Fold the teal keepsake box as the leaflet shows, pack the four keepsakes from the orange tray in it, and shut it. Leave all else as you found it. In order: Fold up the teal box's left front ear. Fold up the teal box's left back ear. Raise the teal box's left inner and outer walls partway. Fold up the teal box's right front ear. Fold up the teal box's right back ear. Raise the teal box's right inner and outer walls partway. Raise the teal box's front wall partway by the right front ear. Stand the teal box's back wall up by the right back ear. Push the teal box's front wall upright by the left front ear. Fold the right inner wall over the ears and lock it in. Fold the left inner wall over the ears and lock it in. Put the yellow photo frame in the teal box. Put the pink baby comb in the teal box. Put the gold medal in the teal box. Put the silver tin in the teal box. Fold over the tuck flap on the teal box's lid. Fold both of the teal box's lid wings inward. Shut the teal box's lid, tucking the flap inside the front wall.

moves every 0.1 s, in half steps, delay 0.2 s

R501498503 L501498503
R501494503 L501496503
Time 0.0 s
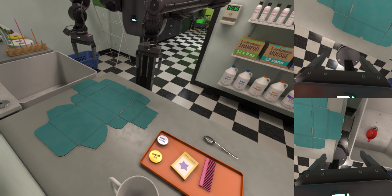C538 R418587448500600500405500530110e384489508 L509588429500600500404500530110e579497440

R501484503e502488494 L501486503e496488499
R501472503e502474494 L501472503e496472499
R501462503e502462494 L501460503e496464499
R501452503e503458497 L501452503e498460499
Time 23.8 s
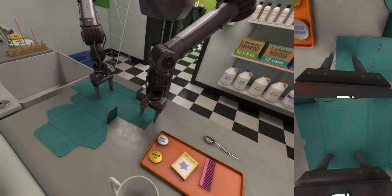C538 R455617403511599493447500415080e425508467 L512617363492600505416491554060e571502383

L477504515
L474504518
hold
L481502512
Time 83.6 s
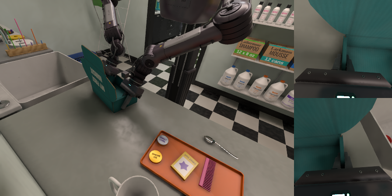C538 R444612415457582462433498574009e445515504 L480614376457582463434500575013e566514367

L503500497
L501494498
L500490500495500502495
L500490500
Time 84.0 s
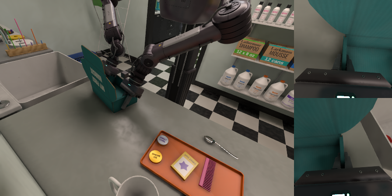C538 R444612415457582463432498574009e445515504 L480614376458583463434501575013e566514367

hold
hold
hold
hold
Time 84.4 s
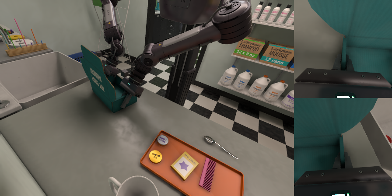C538 R444612415457582463433498574009e445515505 L479613376457582461434501575009e566513367

hold
L504502500
L504508500
L504512500
L504516500
L504520500
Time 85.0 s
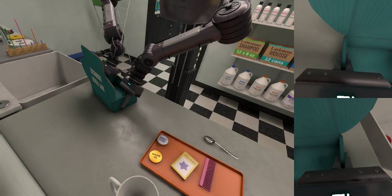C538 R444612415457582463433498574009e445515504 L479613376457582461434501575009e566514367

L505522498
L505524498
L505526498
hold
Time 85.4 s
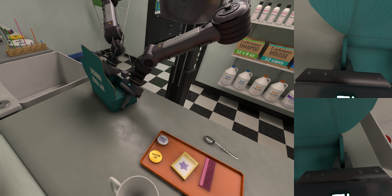C538 R444612416457582463433498574009e445515504 L479614376457582461433500575010e565514368

hold
R499502502502500501521 L505510498498500499520
R499500502 L505498498
R499496502 L503484497e500488496
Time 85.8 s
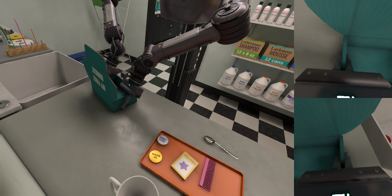C538 R444612416457582463433498574009e445516504 L479615377458583462434501575009e565515368

R502486505 L504468500
R518462515 L516448515
R528444523e491484518 L527440525
R521460517 L520458516
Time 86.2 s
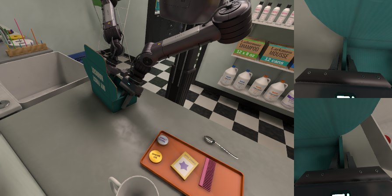C538 R444610416457582464433498574030e444514507 L480610376459583462433501575029e568512366

R507486505499500502500
L498500499
hold
R502500501
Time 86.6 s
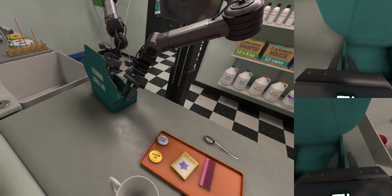C538 R448603419456582463433497574030e443513508 L483603379458582461434501575029e570510365

hold
R507498505 L504498506
L504498506
hold
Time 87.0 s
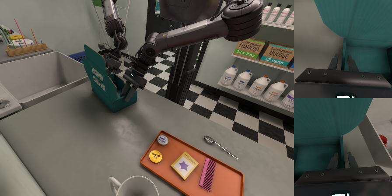C538 R447603419456582463433497574030e443513508 L483603379458582461434501575029e570510365

R502500501
hold
hold
R516464515 L516464515
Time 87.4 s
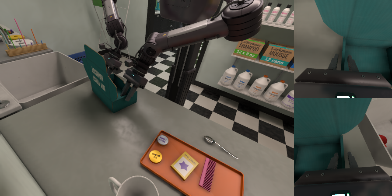C538 R448603419456582463433497574030e443513508 L483603379458582461434501575029e570510365

R524434528500496500500 L532434518500500500540e522480487
R505446543500480500500 L547440484503500497540e544468480
R480470552500462500500 L559462445508500490540e564464479
R469482553501450498500 L566482422512500485540e571462482
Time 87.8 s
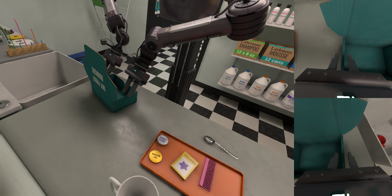C538 R451595422458582461430497571030e441509516 L487595381458582462434501575029e576506362

R469484548499444497500 L567496414515500484537e568468490
R470484546498444499500 L568502412515500484500e560472495
R471482547498446499500 L569502415515500484500
R473482548498444499500 L571502416515498482500
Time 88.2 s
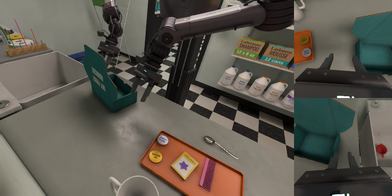C538 R444591434476582449408498540030e442497538 L501592364467590470434501575074e592499359

R473484548498444499500 L571502416515498482500
R473486548501444498500 L571504416515500484500
R471486549501444498500 L569504413515500484500e509484499
R471484547501444498500 L569502413515500482500
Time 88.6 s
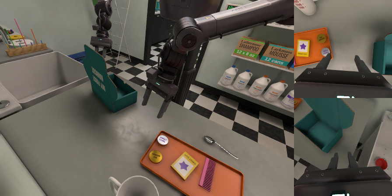C538 R437588444500582443400499499030e446492550 L517592345479596481434501575076e601496360

R474484546501446498500 L569502415515500482500
R473484548501450498500 L568502417515500484500
R474484546500458500500e487486478 L567504420512498485500
R485490528500476500500e489484479 L558512432509498486500
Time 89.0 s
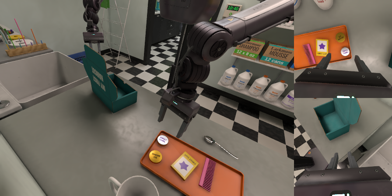C538 R431584455524582448409500458030e445489550 L532593325492599493434500575076e599494359

R498496512e492496488 L547516445505500491500
L528510470
R504500501500500500500 L511502493501500498500
hold
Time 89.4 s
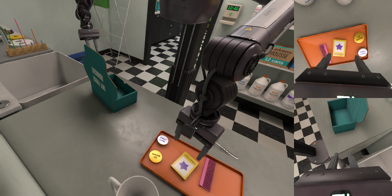C538 R427583460532582452417500445030e445487548 L543596311499600500433500575076e592495359

hold
hold
hold
R500498500 L502500501
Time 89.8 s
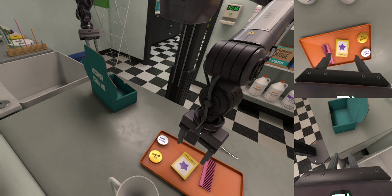C538 R428583460532582452417500445030e445487548 L544596311500600500434500575076e591495359

R498498499 L502500501
hold
hold
hold
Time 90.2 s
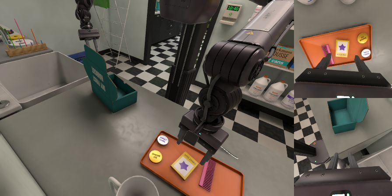C538 R427583459532582452417500445030e444487548 L544597311500600500433500575076e591495359

L503532497500498500496
L503564493
L501576496
L500572500
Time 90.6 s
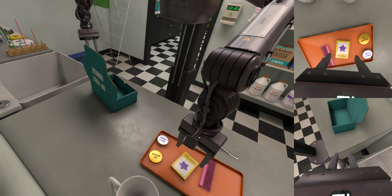C538 R427583459532582452417500445030e444487548 L544604310500600500433500574076e587499359

L501552503497500501500
L503528503
L503512503
L503504503
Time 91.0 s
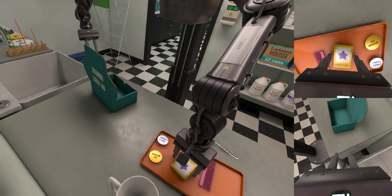C538 R427583459532582452417500445030e444487548 L544616309500600500433500574072e581507362

hold
hold
L501498503500500500479
hold
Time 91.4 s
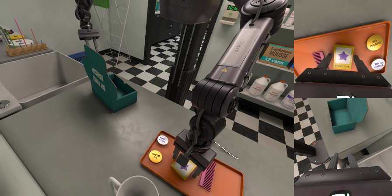C538 R427583459532582452417500445030e444487548 L544617309500600500433500574072e581507362

hold
hold
hold
hold
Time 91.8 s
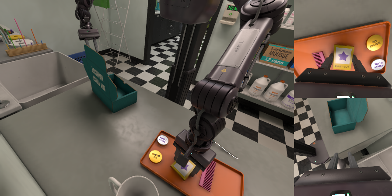C538 R427583459532582452417500445030e444487548 L544617309500600500433500574059e581507362

hold
L503498503500500500490
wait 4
L502496505
hold
hold
hold
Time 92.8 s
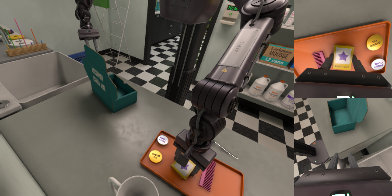C538 R427583459532582452417500445030e444487548 L544617309500600500433500574059e581507362

L503474503
L499448508
L478438535e526460488
L452442565e518464492
L435458587e503480497
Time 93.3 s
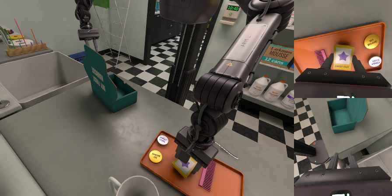C538 R427583459532582452417500445030e444487548 L543610311500600500433500574059e587501360

L427474596e485494499
L423482597e468502501
L423482597e461504502
L425480596e454504504
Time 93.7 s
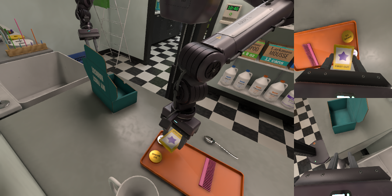C538 R427583459532582452417500445030e444487548 L528602330500600499433500574059e586498359

L425478596e448504506
L425478596e441506510
L427480596e435506514
L429482597e425506518
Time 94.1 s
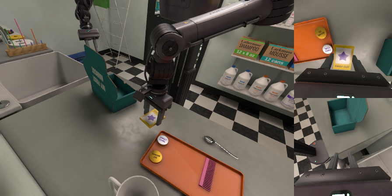C538 R427583459532582452417500445030e444488548 L510597351500600499433500574059e576499360

L430484595
L428486595
L425488596
L426490594
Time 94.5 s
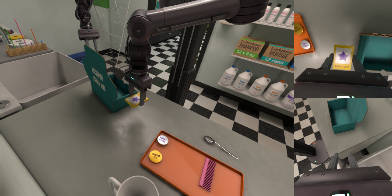C538 R427583459532582452417500445030e444488548 L493594372500600500433500574059e561501365

L423490591e410502556
L419490589e408500568
L417492584e413500578
L427502573e423500580
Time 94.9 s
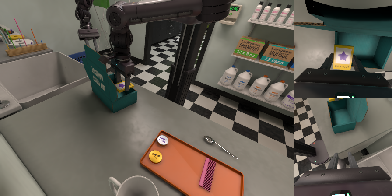C538 R427583459532582452417500445030e444487548 L475592392500600500433500574059e541502377

L443508555
L470504529
L495500509
hold
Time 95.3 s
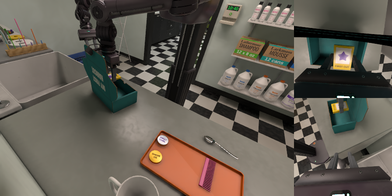C538 R427583460532582452417500445030e444488548 L460593407500600500433500574059e528502391

hold
hold
hold
L503500499
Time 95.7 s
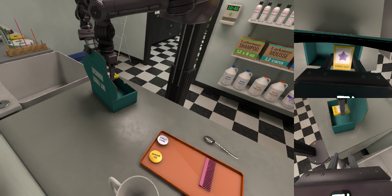C538 R427583459532582452417500445030e444488548 L460593407500600500433500574059e528502391

hold
hold
hold
L500524494
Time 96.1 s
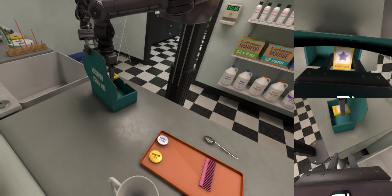C538 R427583459532582452417500445030e444488548 L459593407500600500433500574059e528502391

L498550489
L498560493
L501560498
L504560501
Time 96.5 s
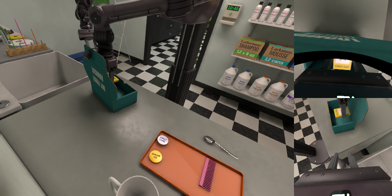C538 R427583459532582452417500445030e444488548 L459600405500600500433500574059e527506395

L506558500
L504542500
L504524500499502502500
L506512502
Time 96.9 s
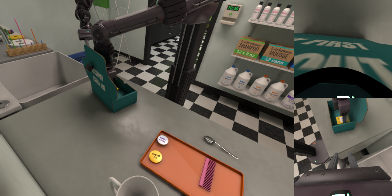C538 R427583459532582452417500445030e444488548 L459614405500600500433500574059e525513403

L506504500500500500510
L506500500500500500507
hold
hold
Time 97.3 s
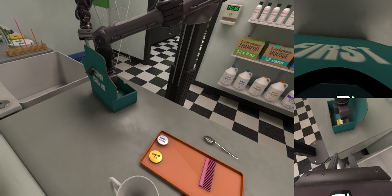C538 R427583459532582452417500445030e444488548 L458617405500600500433500575059e525514404

hold
hold
hold
hold
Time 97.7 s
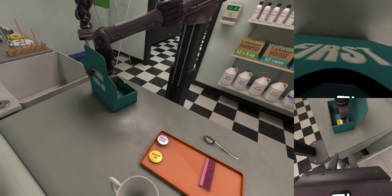C538 R427583459532582452417500445030e444488548 L458617405500600500433500575066e525514404

hold
L506496500
L509494499
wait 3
L506486500
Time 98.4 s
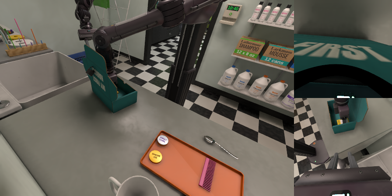C538 R427583459532582452417500445030e444488548 L459617405500600500434500575066e526514403

L506472500
L506450500
L506434500
L504428500e500464477
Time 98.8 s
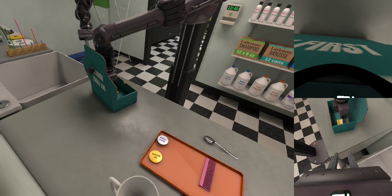C538 R427583459532582452417500445030e444488548 L459613405500600500433500575066e527511398

L512432496501500498486e505462476
L544444470501498498500e532474444
L574462440502494501500e565484413
L592480421502492501500e580490413
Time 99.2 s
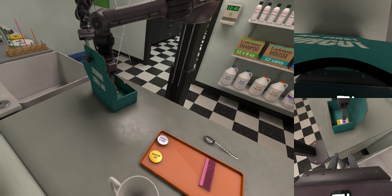C538 R427583459532582452417500445030e444487548 L460598404500600500433500575066e531504388

L598492417500492500500
L596498417500492500500
L591500417503492499500
L590498414501492498500
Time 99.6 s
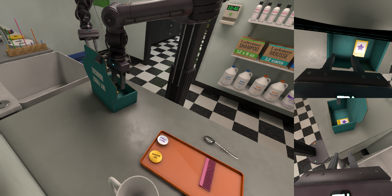C538 R427583459532582452417500445030e444488548 L480594387499600500429500570052e552502370

L591498413500492500500e586488464
L590500414500492500500e583484472
L588500414500492500500e576486480
L588498414500492500500e576488486
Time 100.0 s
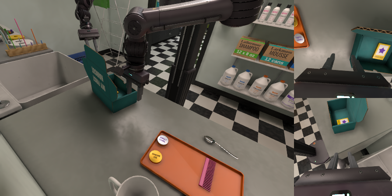C538 R427583459532582452417500445030e444487548 L499594368499600500425499566052e572500361

L591498413500492500500e570488490
L593500413500492500500e566488495
L590502414500492500500e560488499
L590502416500492500500
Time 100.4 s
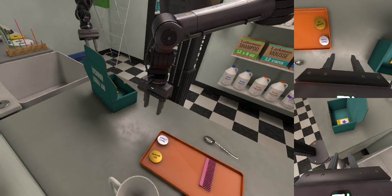C538 R427583459532582452417500445030e444487548 L519594348499600500421499561052e590497359

L590500416500494500500
L590500416500494500500
L590500414498492499500
L588500414498492499500
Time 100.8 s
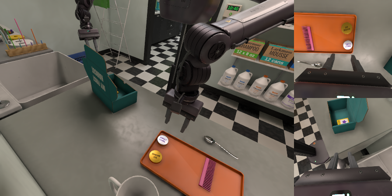C538 R427583459532582452417500445030e444488548 L539594329499600501418499557052e601495360

L585502417501494498500
L573508425501496498500e479500499
L559512441498498499500
L532506465
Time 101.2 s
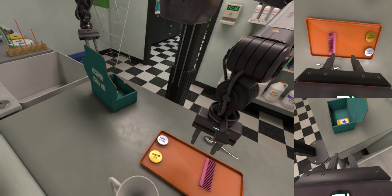C538 R427583459532582452417500445030e444487548 L558595310500600501415499553052e603495360

hold
hold
hold
L501498503
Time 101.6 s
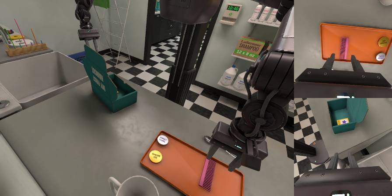C538 R427583459532582452417500445030e444487548 L564597304500600500415500552052e601496360

hold
L499518504
L496548505
L494568504
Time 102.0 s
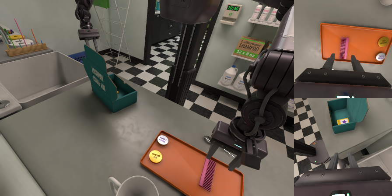C538 R427583459532582452417500445030e444487548 L564597304500600500415500552052e601496360

L496574505
L500562504
L501540503
L502518501
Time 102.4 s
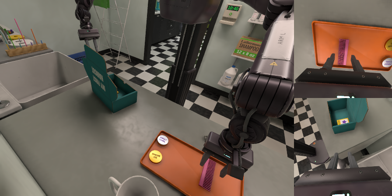C538 R427583459532582452417500445030e444487548 L563612304500600501415500552052e593505361

L503508503
hold
hold
L499498502500500500475
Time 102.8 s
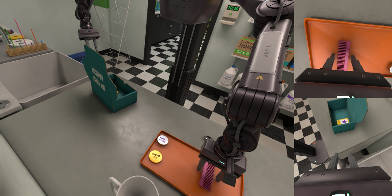C538 R427583459532582452417500445030e444487548 L563617304500600500415500552052e591507361

hold
hold
hold
hold
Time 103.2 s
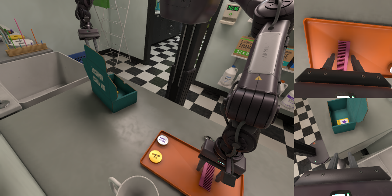C538 R427583459532582452417500445030e444487548 L563617304500600500415500552052e590507362

hold
hold
hold
L502498505
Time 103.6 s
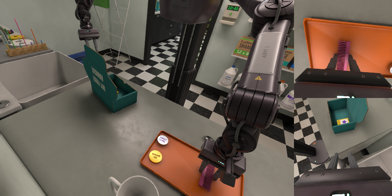C538 R427583459532582452417500445030e444487548 L563617304500600500415500552035e590507361

hold
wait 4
L498498506
L497498507
hold
